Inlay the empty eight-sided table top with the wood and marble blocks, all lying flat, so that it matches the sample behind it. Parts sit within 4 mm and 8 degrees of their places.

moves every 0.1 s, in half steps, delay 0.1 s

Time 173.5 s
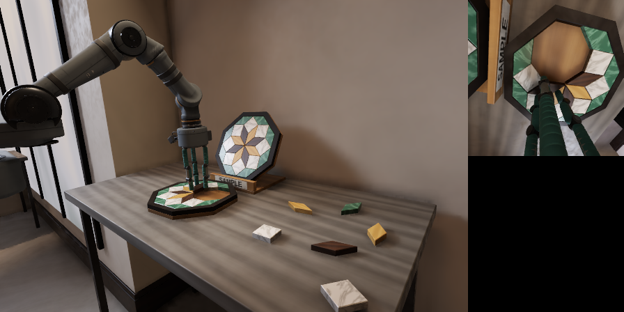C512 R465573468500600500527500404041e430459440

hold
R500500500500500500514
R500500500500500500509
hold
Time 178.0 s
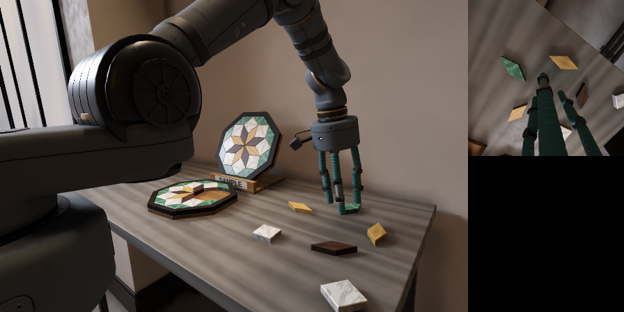C512 R563567396513599501555494417056e519460362

hold
hold
hold
hold
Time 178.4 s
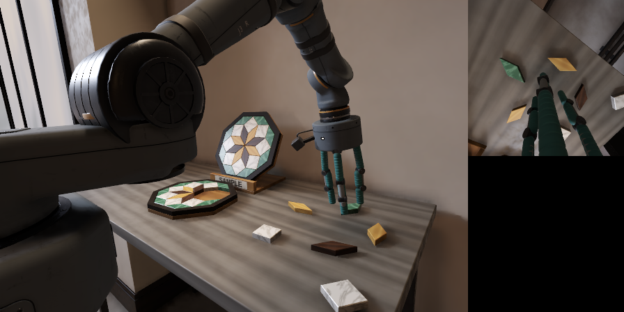C512 R563567396514599501555493417056e519460361

hold
hold
hold
hold
R504488505
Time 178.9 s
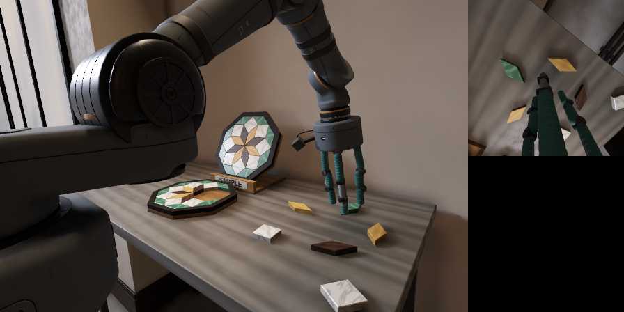C512 R563567396513599501555493417056e519460361

R508476512
R520476528501500497500
R534484543500500496500
R544492559498500496500
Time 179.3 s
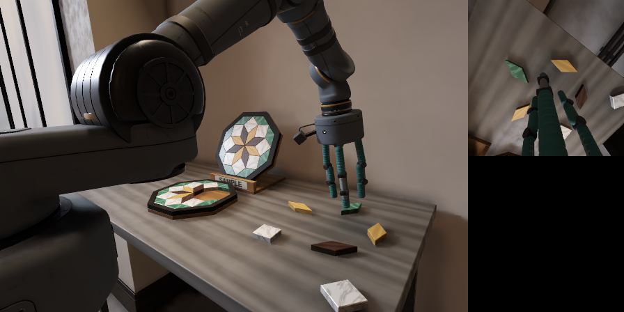C512 R567563400515599501555493417056e519462364

R548502563500500496500
R545514561501500493500
R540522552
R529528537501500493500
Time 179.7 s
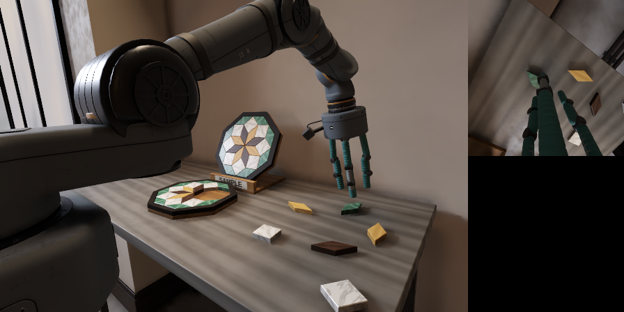C512 R576564413517599501555491417056e523479374

R519532522
R510524511502500495500
R506514504
hold
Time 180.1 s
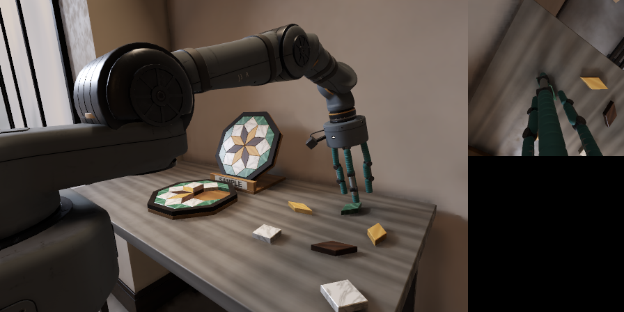C512 R579570417520598501554490416056e523485376

hold
R500500500
hold
hold
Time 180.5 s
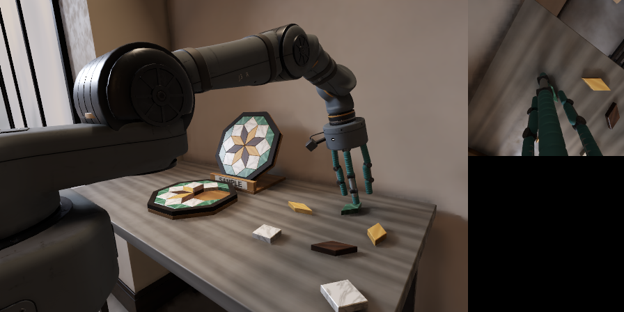C512 R579571417520598501554490417056e523484376

hold
hold
R500500500
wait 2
R500522500
R502540499
R502536499
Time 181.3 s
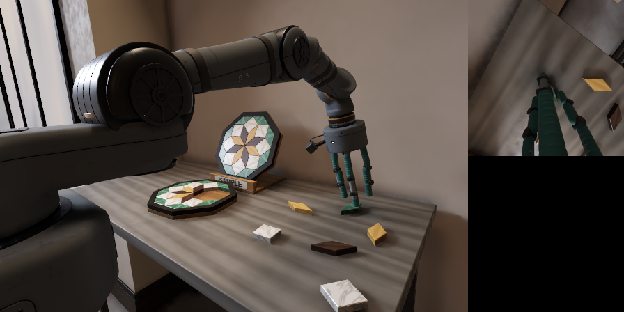C512 R579575417520598501554490416056e523487377

R503520501
R500508500
hold
hold
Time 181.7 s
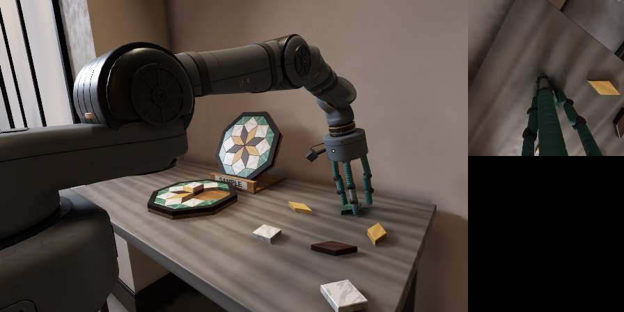C512 R580578417521598501554490416056e524489377

hold
R500502500499500498483
hold
R500502500
hold
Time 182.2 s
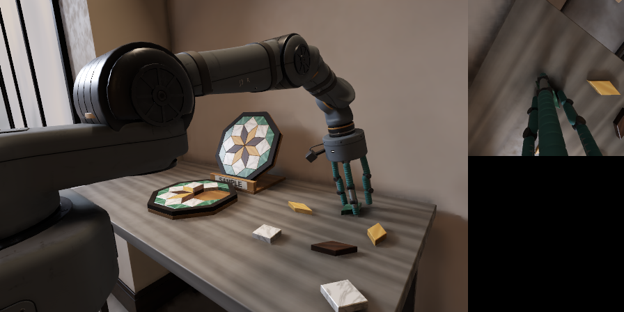C512 R579578417521598501554489416050e523488377

hold
hold
hold
hold
R497500495501500502500
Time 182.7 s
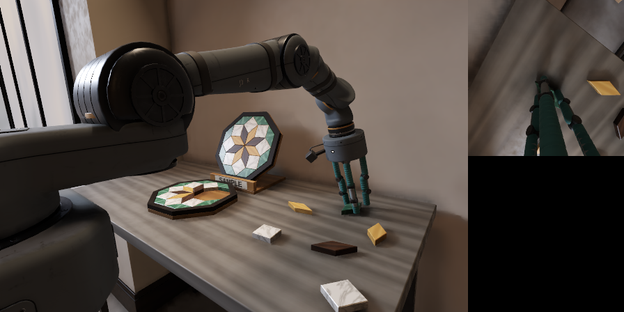C512 R580578417521598501554489417042e523488377

R492498488
R480498476
R466498467
R467498465
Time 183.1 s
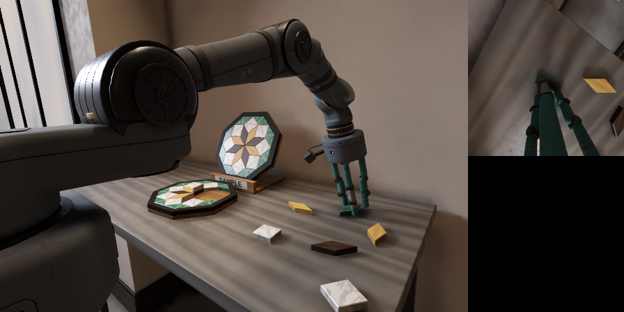C512 R576578412521598501554490416042e523479374

R474498473
R487500486
hold
R499500498
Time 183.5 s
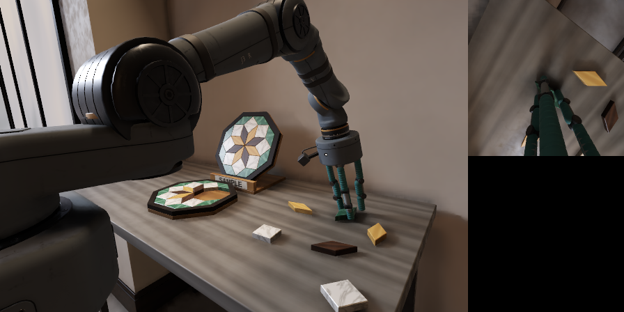C512 R572578409521598502554490416042e522474371

hold
hold
R500500500500500500515
hold
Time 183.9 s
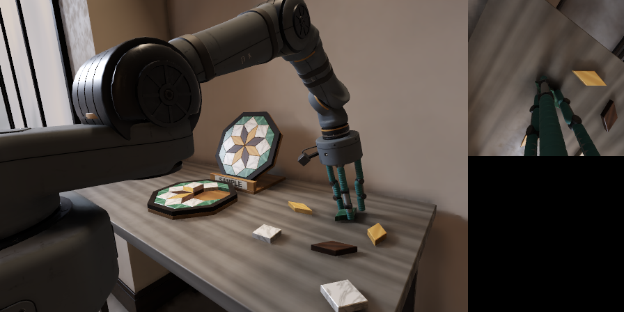C512 R572578409521598501554490416042e522474371

hold
hold
hold
hold
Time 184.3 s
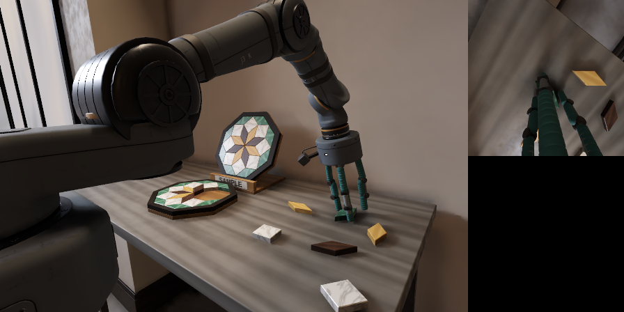C512 R572578409521598501554490416057e522474371

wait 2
R500486500499500503500
R498472501499500507500
R492468497498504519500
R485472496499506530500
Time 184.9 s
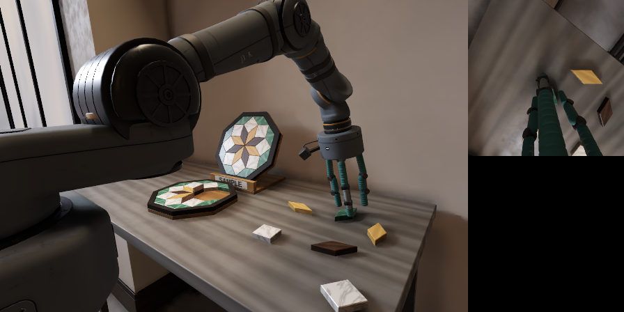C512 R571573408514599500554493416057e523475371

R485486496500504527500
R488500497500502518500
hold
hold
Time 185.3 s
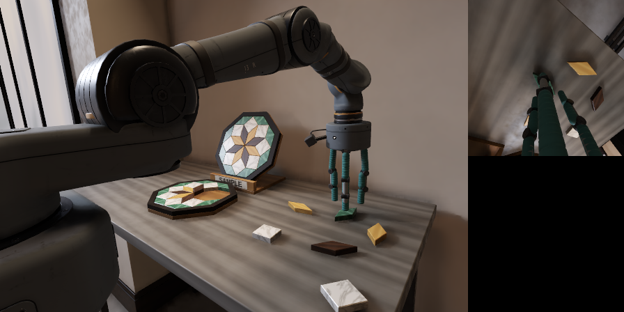C512 R569571408500600500552500415057e526481371

hold
R500502500
hold
hold
hold
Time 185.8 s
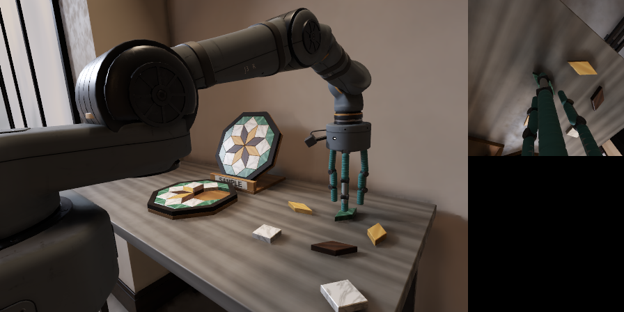C512 R569572408500600500552500415057e526481371

R503512501
R504526500500502500500
R503530501
R501522502
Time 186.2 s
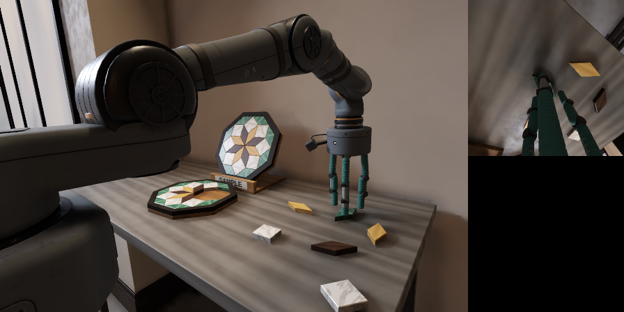C512 R569576408500600500551500414057e527484371

R500512500
hold
hold
hold
R501500502500500500482
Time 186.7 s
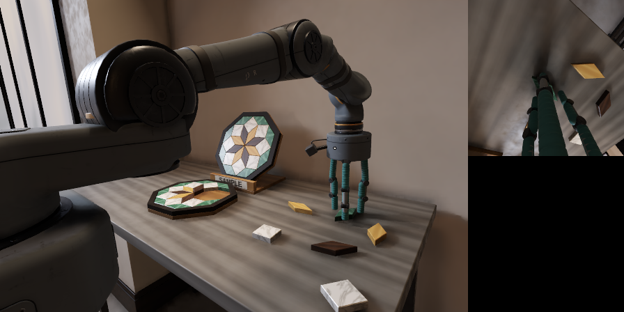C512 R569577408500600500551500414057e527485372

hold
R500502500
hold
hold
